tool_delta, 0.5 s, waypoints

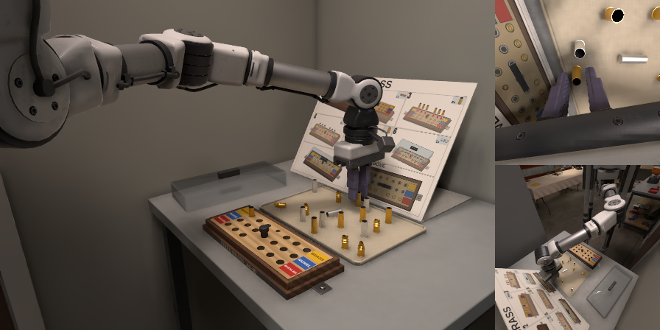R 227 337 771, 0 100 0, -84 0 -54, 22. Base. Camera 374, -2 32 95, 100 6 0

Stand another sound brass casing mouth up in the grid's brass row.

R500500500500500500486 B500500500
